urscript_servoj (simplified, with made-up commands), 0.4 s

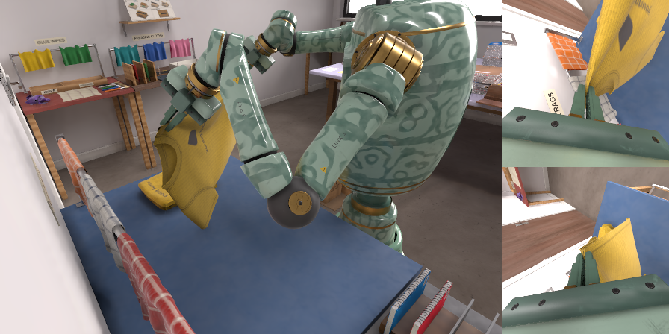R joints 87 26 -71 129 165 147 119, 469 -86 1146, 72 -4 -69, -69 4 -72, 3. L joints 35 42 3 130 93 -132 162, 487 343 1141, 72 -4 -70, -70 3 -72, 5. Torso joints 364. Base. Camera 132 878 1376, 26 -83 -50, -96 -28 -4
right: servoj([1.5157, 0.4529, -1.2459, 2.2435, 2.8807, 2.5611, 2.0739])
right: rq_move(247)
left: servoj([0.6073, 0.7406, 0.0504, 2.2768, 1.6302, -2.2964, 2.8247])
left: rq_move(244)
set_torso([0.364])
set_base([0.000, 0.000, 0.0000])

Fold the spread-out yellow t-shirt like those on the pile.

right: servoj([1.5161, 0.4534, -1.2470, 2.2445, 2.8800, 2.5613, 2.0741])
right: rq_move(254)
left: rq_move(240)
